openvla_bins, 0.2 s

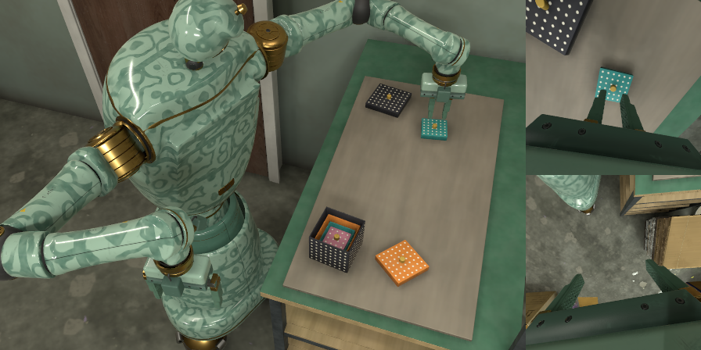R -144 233 1057, 7 66 74, 98 11 -19, 110. L 481 -170 1514, 8 67 74, 98 9 -19, 26. Camera 1121, -7 -67 -74

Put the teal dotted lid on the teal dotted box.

128 128 128 128 128 128 255 128 137 137 128 129 129 60
